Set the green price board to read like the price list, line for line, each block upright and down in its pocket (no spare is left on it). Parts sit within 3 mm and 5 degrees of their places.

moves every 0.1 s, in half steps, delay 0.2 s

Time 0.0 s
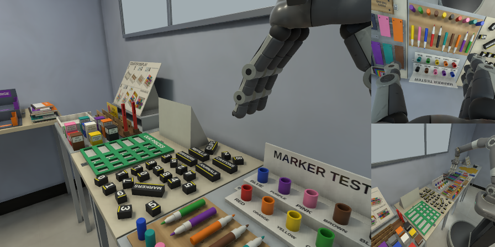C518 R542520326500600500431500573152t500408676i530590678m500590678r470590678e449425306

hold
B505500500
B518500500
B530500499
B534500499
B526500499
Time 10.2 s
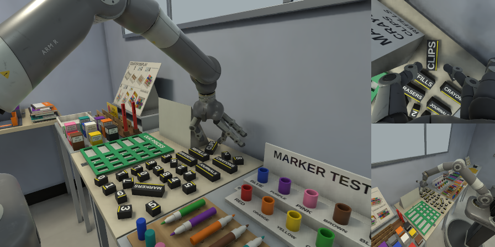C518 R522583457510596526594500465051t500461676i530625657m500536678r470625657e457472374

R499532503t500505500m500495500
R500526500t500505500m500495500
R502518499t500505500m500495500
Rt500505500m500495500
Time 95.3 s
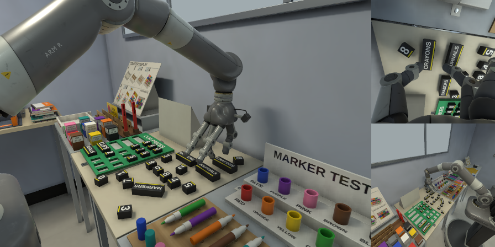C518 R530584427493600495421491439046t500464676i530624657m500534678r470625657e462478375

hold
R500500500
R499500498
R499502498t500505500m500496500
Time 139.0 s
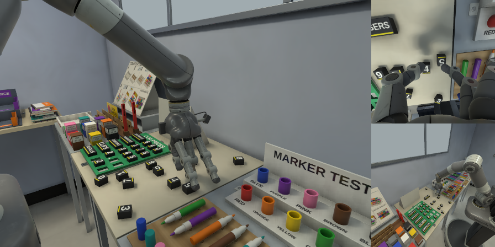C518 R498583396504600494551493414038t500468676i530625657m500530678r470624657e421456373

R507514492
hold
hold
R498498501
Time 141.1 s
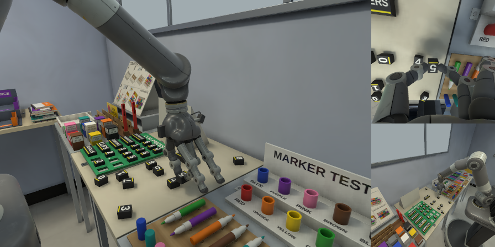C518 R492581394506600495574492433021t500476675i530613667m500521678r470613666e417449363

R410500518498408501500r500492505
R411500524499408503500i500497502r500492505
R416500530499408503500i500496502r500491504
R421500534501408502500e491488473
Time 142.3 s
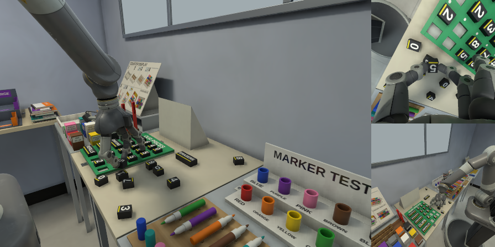C518 R441581419502600507516493598021t500476675i530599675m500521678r470594676e412443351

R463510571501424502500
R474520559501440502500
R485524540503462501500
R493522522503480501500
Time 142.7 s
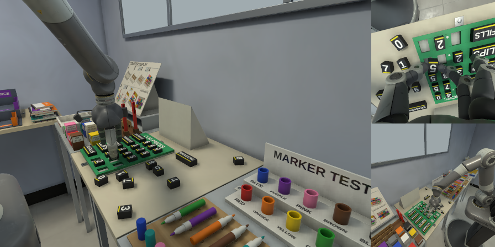C518 R431583435497600506454493589021t500476675i530596676m500521678r470594676e415448362

R497512508501490502500
R501504502
hold
R500500500502502499500
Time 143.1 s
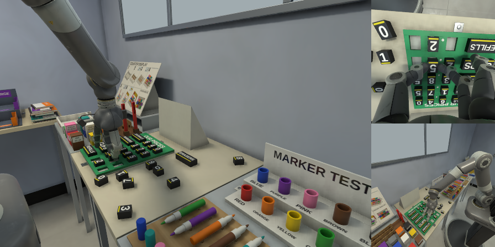C518 R429587440495600506441492580021t500476675i530596676m500521678r470594676e416450365

hold
hold
R501502497
R500504496
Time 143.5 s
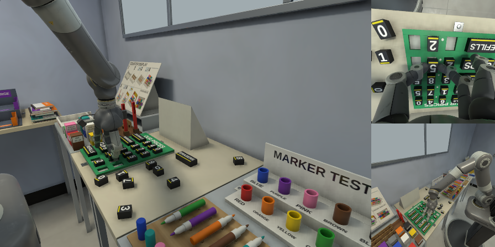C518 R429587440495600506442492581021t500476675i530596676m500521678r470594676e416450365

R501506497
R500508500
R500508500
R500506500
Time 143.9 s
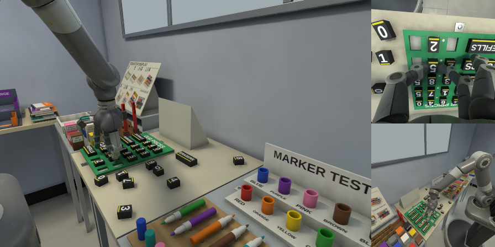C518 R430588439495600506442492581021t500476675i530596676m500521678r470594676e416450366

hold
hold
hold
R500502500t500503499i500499500m500496499
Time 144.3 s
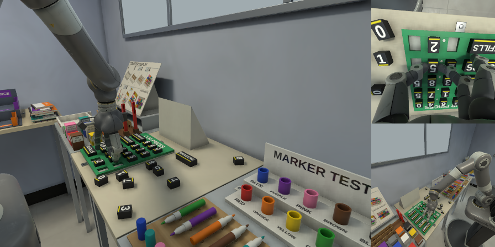C518 R430589439495600506442492581021t500476675i530596676m500521678r470594676e416451366

R500502500500498500500t500499500i500499500m500499500
Rt500498500i500501500m500502500
Rt500497500i500501500m500503500
R501496497t500496500m500504500
R503488496t500491500i500508496m500508500r500509496
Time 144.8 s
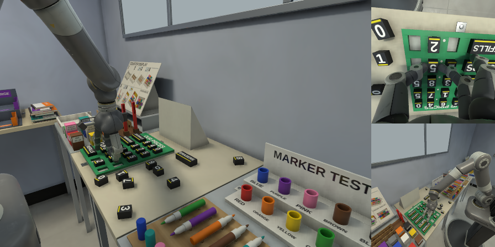C518 R430589439495600506441492580025t500475676i530596676m500523678r470594676e416451366

R509474495t500490500i500517490m500509500r500519490
R518466491i500522486r500520489
R544476480t500496500m500504500r500516489
R571492468i500512491m500502500r500512491e519494484
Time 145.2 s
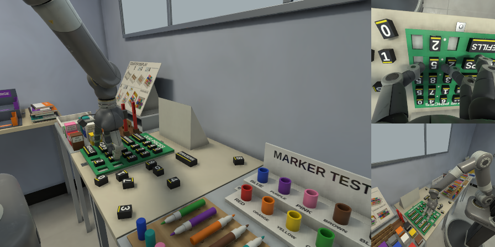C518 R432584438495600507441492580043t500465676i530611668m500532678r470610668e417449363

R594500460i500507494r500509492e527496486
R606500452i500505496e536496486
R611500449r500502498
R606500452i500502499r500503497
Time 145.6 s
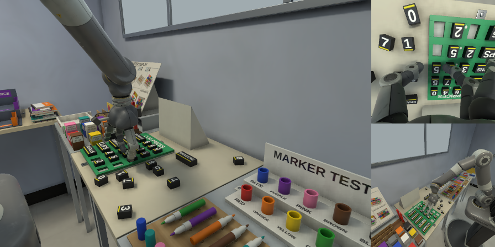C518 R451583429495600507441492580046t500464676i530623658m500534678r470621661e423448359

R589500458499498498500r500503497
R569502468r500503497
R544510480r500503497
R526518489i500501499r500503497
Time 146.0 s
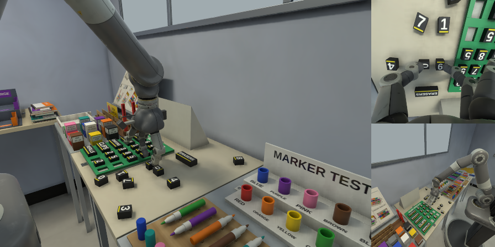C518 R471583420495600507440492580046t500464676i530624658m500534678r470618662e431448357

R512512496r500503497
R502504499i500502498r500503497
hold
Rr500505496
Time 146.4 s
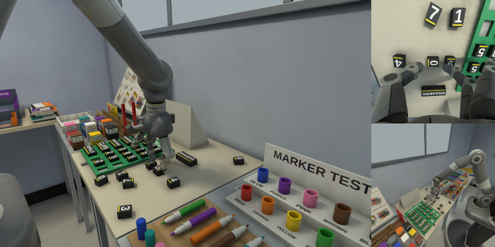C518 R474586419495600506440492580046t500464676i530623659m500534678r470616664e433449358

R500502500t500504500i500502498m500496500r500509492
R499514498m500495500
R499526498t500505500m500495500
R500526500t500504500m500495500
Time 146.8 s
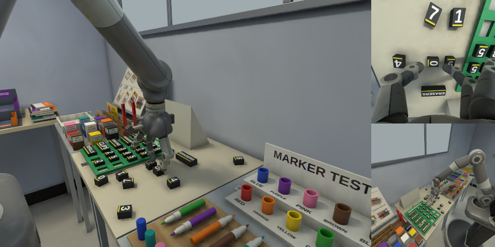C518 R474587419496600506440492580041t500466676i530622659m500531678r470619662e433449359

R500518500t500504500m500495500
Rt500504500m500495500
R500502500t500504500m500495500
Rt500501500m500498499
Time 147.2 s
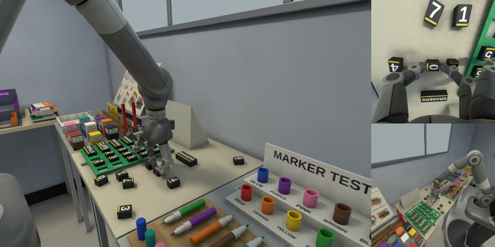C518 R474591419496600506440492580032t500471676i530622659m500526678r470620662e435451361

R500498500t500503499i500500499m500494498r500503497
R500486500t500505498i500495504m500491497r500498502
R499470498500502500500i500492506r500494504
R492458502500510500500t500506499i500493505r500493505
R480456506500522500500i500496503r500493505
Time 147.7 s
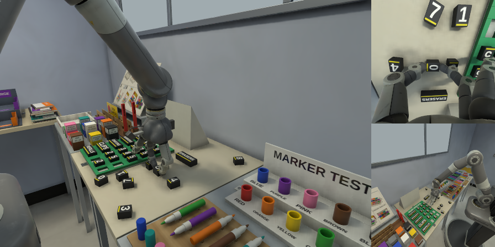C518 R474589419496600506440492580030t500472675i530616664m500525678r470617663e433450359

R465470511500540500500t500505499i500499501r500492505
R454486515500556500500r500492505
R444494518500566500500
R438498519498572501500r500493504
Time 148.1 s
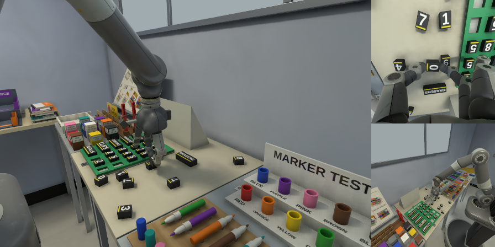C518 R468582420497600507461492592029t500472676i530608670m500525678r470608670e426446356

R438500519500574500500e450498508
R438500519500574500500e447498507
R436500520501574502500i500499500r500497501
R439500521500574500500
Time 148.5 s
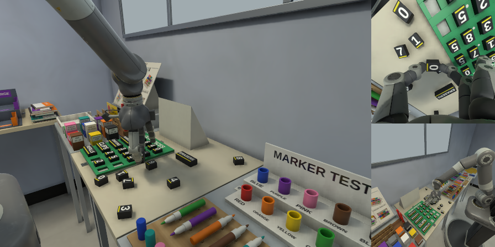C518 R455581424502600507515492599029t500472676i530609670m500525678r470601674e415446357

R440502520500572500500i500499500r500497501
R446512517500562500500i500495503r500496501
R457520513500550500500i500493504
R473524509500534500500
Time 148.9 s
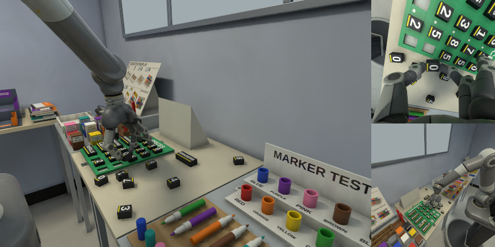C518 R441582429505600506565492576029t500472676i530607670m500525678r470597675e406447359

R487522505501518502500
R496512500503508501500i500497501
R499504498
R500500500500500500500i500497501
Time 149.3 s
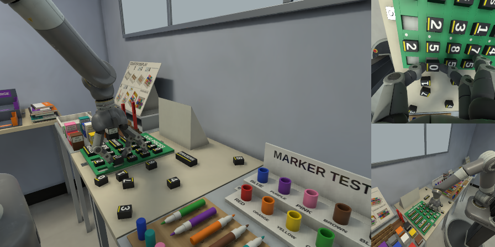C518 R436586431506600505580492559029t500472676i530600674m500525678r470594676e402449363

R500500500i500496501
hold
hold
R500502500
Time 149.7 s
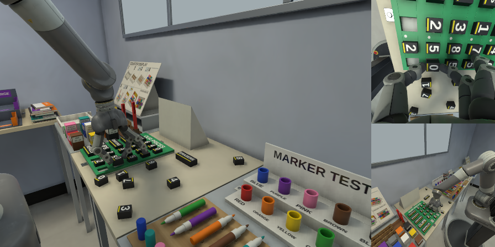C518 R436587431506600505581492559029t500472676i530596676m500525678r470594676e402449363

R498504501
R498506501
R500508500
R502508499
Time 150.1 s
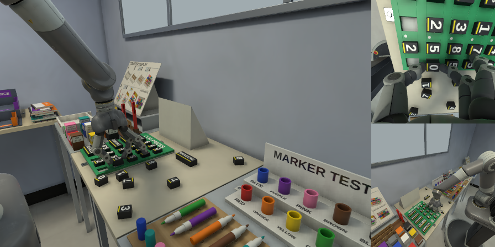C518 R436587431506600505580492559029t500472676i530594676m500525678r470594676e402449363

R500506500
R500502500
hold
hold
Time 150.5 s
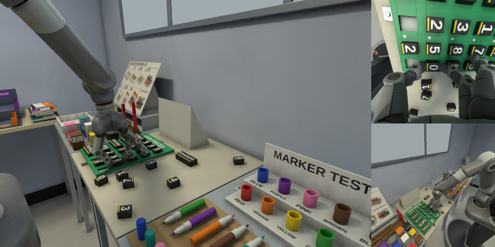C518 R436589431506600505580492559029t500472676i530594676m500525678r470594676e402450364

hold
R500500500t500502499m500496499
R500502500t500499500m500501500
Rt500498500m500502500
Rt500497500m500503500
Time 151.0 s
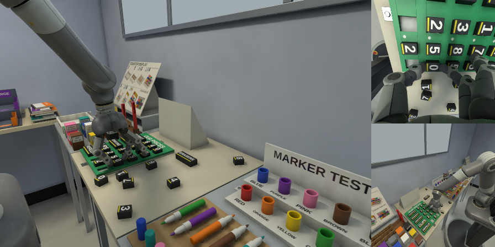C518 R436589431506600505580492559031t500471676i530594676m500525678r470594676e402450364

R499496498t500496500m500504500
R499488498t500492500i500510495m500508500r500510495
R506474495t500494500i500520489r500516491
R517466489t500496500i500518490m500504500r500521488
